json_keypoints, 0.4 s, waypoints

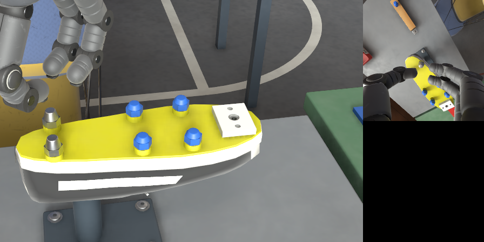R 531 142 214, 1 1 -100, -80 59 0, 23, tips 0 -25 159, 15 21 160, -15 21 160. Camera 1050 174 568, -77 16 -61, 17 99 4
{"arm": {"points": [530.0, 140.8, 333.8, 548.1, 128.7, 213.8, 513.5, 154.4, 213.8], "thumb": [0.0, -24.8, 158.6], "index": [15.2, 20.6, 160.2], "middle": [-15.2, 20.9, 160.1]}}

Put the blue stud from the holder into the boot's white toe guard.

{"arm": {"points": [522.4, 41.7, 333.2, 540.1, 38.1, 213.2, 505.1, 44.3, 213.1], "thumb": [0.0, -19.7, 156.2], "index": [15.2, 16.8, 158.5], "middle": [-15.2, 17.0, 158.6]}}
